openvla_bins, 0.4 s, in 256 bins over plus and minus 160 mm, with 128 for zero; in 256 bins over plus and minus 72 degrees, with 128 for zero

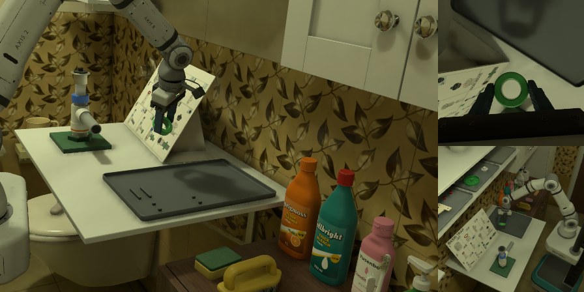R -153 -64 1369, -20 78 60, -42 48 -77, 57. Base. Camera 525, 9 -94 -31

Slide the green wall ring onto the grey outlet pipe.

61 138 125 144 139 170 106 128 128 128
